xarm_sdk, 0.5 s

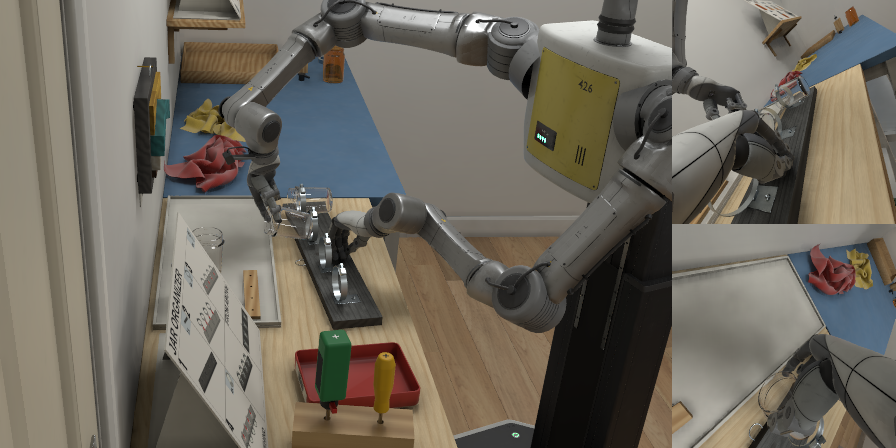R 549 -428 87, -20 43 -88, -10 -90 -41, 39, tips 12 12 134, 17 86 135, 7 49 68, -11 47 60. L 416 -306 33, 9 -25 -96, -31 91 -27, 0, tips 19 -55 131, 24 -62 136, 6 -48 131, -11 -55 131. Camera 1207 1177 968, -41 -79 -46, -90 43 6
right.set_servo_cartesian([548.6, -428.3, 87.1, -154.9, 12.9, -0.5])
right.set_gripper_position(320)
right.move_thumb(12.3, 12.0, 133.8)
right.move_index(17.2, 86.0, 135.4)
right.move_middle(6.6, 48.5, 67.9)
right.move_ring(-10.8, 46.7, 60.5)
left.set_servo_cartesian([416.2, -306.3, 32.6, -164.6, 0.1, -161.0])
left.set_gripper_position(0)
left.move_thumb(19.5, -54.8, 131.4)
left.move_index(24.1, -62.3, 136.4)
left.move_middle(5.6, -47.6, 131.4)
left.move_ring(-11.4, -55.1, 131.2)

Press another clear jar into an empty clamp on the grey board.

right.set_servo_cartesian([535.9, -425.1, 79.0, -153.4, 20.5, -0.1])
right.set_gripper_position(194)
right.move_thumb(11.2, 43.8, 127.8)
right.move_index(19.1, 56.0, 128.1)
right.move_middle(6.6, 48.0, 68.2)
right.move_ring(-10.8, 46.0, 60.8)
left.set_servo_cartesian([417.2, -305.6, 27.6, -165.0, 0.2, -160.9])
left.set_gripper_position(1)
left.move_thumb(21.2, -75.4, 120.3)
left.move_index(21.4, -42.3, 128.0)
left.move_middle(5.6, -46.7, 131.1)
